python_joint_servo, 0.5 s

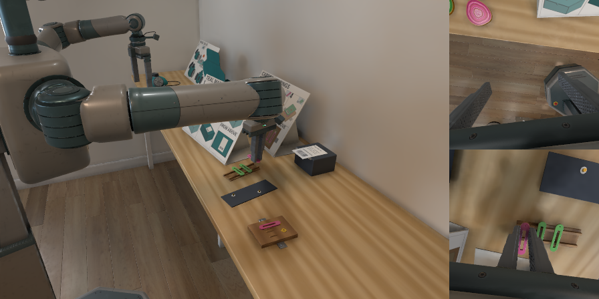R joints 90 23 -108 74 -82 70 -39, 714 -129 57, 0 7 -100, -100 2 0, 16. L joints 106 69 -95 105 98 -97 36, 539 460 255, 0 0 -100, 0 -100 0, 128. Torso joints 765. Base. Camera -47 -918 665, 54 70 -46, 79 -61 0
right.servo_j([1.577, 0.397, -1.883, 1.289, -1.433, 1.215, -0.683])
right.gripper.move(0.016)
left.servo_j([1.849, 1.209, -1.667, 1.834, 1.709, -1.702, 0.630])
left.gripper.move(0.128)
torso.move(0.765)
base.move(0.000, 0.000, 0.000)

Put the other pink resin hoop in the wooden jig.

right.servo_j([1.611, 0.475, -1.874, 1.378, -1.428, 1.248, -0.822])
right.gripper.move(0.010)
left.servo_j([1.850, 1.209, -1.666, 1.837, 1.709, -1.702, 0.632])
